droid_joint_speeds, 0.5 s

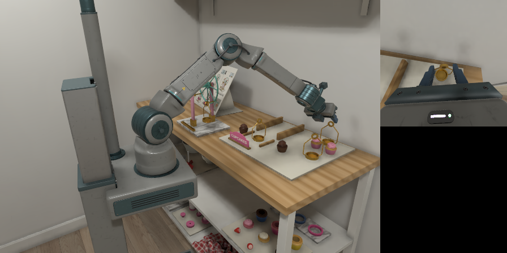R joints -14 51 -34 85 -78 -34 -110, 812 -34 990, 75 18 -64, 37 -91 17, 46. Torso joints 548. Base. Camera -108 -881 1464, 30 87 -39, 94 -35 -5

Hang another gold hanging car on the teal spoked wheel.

[0.03, 0.13, 0.02, -0.17, -0.02, 0.03, 0.08, 0.59, 0.000, 0.000, 0.000, 0.000]
